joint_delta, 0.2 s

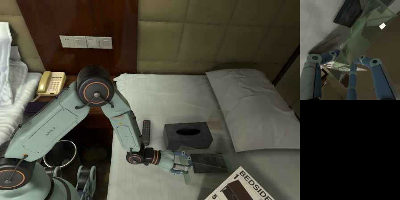R joints 76 42 122 21 -57 -5, 33 -633 692, -14 -95 -29, 19 -31 93, 27, tips 0 -36 146, 6 13 141, -5 14 141. Torso joints 17. Base. Camera -297 -386 1444, 70 -9 -71, -6 -100 7

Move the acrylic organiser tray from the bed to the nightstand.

R504474539486496506485t500534485i482480483m516480483 B500500500
